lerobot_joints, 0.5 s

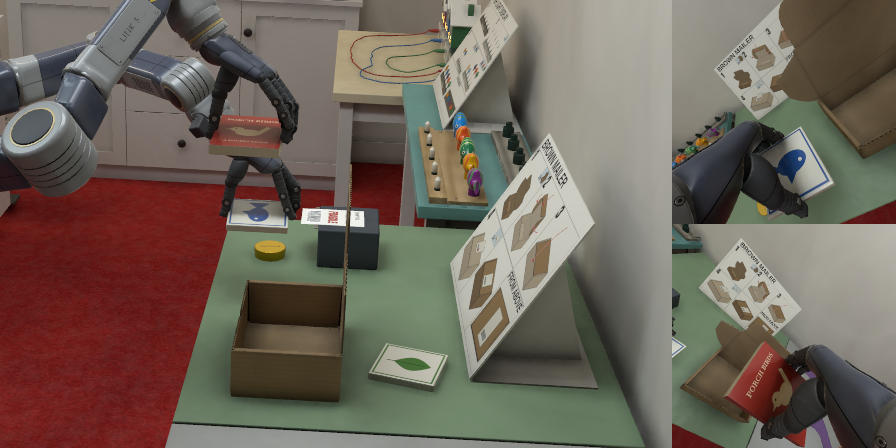R joints 8 109 -57 60 53 -107 37, 594 -70 360, 2 -16 -99, 100 0 2, 91, tips 14 -6 125, 21 101 126, 4 99 126, -12 99 122, -28 105 101. L joints 38 97 -85 90 66 -73 57, 592 152 152, 2 0 -100, -100 -4 -2, 95, tips 15 7 124, 21 -103 125, 4 -102 126, -12 -103 122, -28 -98 106. Torso joints 480. Base. Camera 727 -1570 841, 0 93 -38, 100 2 5
{"right_j1.pos": 7.9, "right_j2.pos": 108.7, "right_j3.pos": -57.5, "right_j4.pos": 60.0, "right_j5.pos": 53.3, "right_j6.pos": -107.0, "right_j7.pos": 37.1, "right_grip.pos": 94, "right_thumb_x.pos": 14.4, "right_thumb_y.pos": -5.6, "right_thumb_z.pos": 124.5, "right_index_x.pos": 20.8, "right_index_y.pos": 100.9, "right_index_z.pos": 125.7, "right_middle_x.pos": 3.8, "right_middle_y.pos": 99.2, "right_middle_z.pos": 125.6, "right_ring_x.pos": -12.5, "right_ring_y.pos": 98.6, "right_ring_z.pos": 121.5, "right_little_x.pos": -28.1, "right_little_y.pos": 105.3, "right_little_z.pos": 101.3, "left_j1.pos": 38.3, "left_j2.pos": 97.0, "left_j3.pos": -85.1, "left_j4.pos": 89.5, "left_j5.pos": 65.6, "left_j6.pos": -72.8, "left_j7.pos": 57.3, "left_grip.pos": 99, "left_thumb_x.pos": 15.1, "left_thumb_y.pos": 7.3, "left_thumb_z.pos": 124.2, "left_index_x.pos": 21.0, "left_index_y.pos": -103.3, "left_index_z.pos": 124.9, "left_middle_x.pos": 3.8, "left_middle_y.pos": -102.5, "left_middle_z.pos": 125.5, "left_ring_x.pos": -12.4, "left_ring_y.pos": -102.7, "left_ring_z.pos": 121.7, "left_little_x.pos": -27.9, "left_little_y.pos": -98.0, "left_little_z.pos": 105.6, "t1.pos": 480.4, "forward.pos": 0.0, "left.pos": 0.0, "turn_left.pos": 0.0}

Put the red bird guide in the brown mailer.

{"right_j1.pos": 12.2, "right_j2.pos": 94.4, "right_j3.pos": -62.9, "right_j4.pos": 71.2, "right_j5.pos": 48.1, "right_j6.pos": -99.5, "right_j7.pos": 43.9, "right_grip.pos": 79, "right_thumb_x.pos": 13.2, "right_thumb_y.pos": 32.5, "right_thumb_z.pos": 124.6, "right_index_x.pos": 20.3, "right_index_y.pos": 82.5, "right_index_z.pos": 128.8, "right_middle_x.pos": 4.1, "right_middle_y.pos": 83.3, "right_middle_z.pos": 125.4, "right_ring_x.pos": -11.9, "right_ring_y.pos": 90.9, "right_ring_z.pos": 122.4, "right_little_x.pos": -28.0, "right_little_y.pos": 104.9, "right_little_z.pos": 101.6, "left_j1.pos": 45.6, "left_j2.pos": 96.4, "left_j3.pos": -84.5, "left_j4.pos": 89.8, "left_j5.pos": 68.3, "left_j6.pos": -69.3, "left_j7.pos": 49.5, "left_grip.pos": 84, "left_thumb_x.pos": 17.0, "left_thumb_y.pos": -34.7, "left_thumb_z.pos": 124.2, "left_index_x.pos": 20.3, "left_index_y.pos": -85.8, "left_index_z.pos": 128.4, "left_middle_x.pos": 3.9, "left_middle_y.pos": -88.9, "left_middle_z.pos": 126.1, "left_ring_x.pos": -12.3, "left_ring_y.pos": -95.8, "left_ring_z.pos": 123.2, "left_little_x.pos": -28.1, "left_little_y.pos": -99.7, "left_little_z.pos": 105.4, "t1.pos": 480.2, "forward.pos": 0.0, "left.pos": 0.0, "turn_left.pos": 0.0}
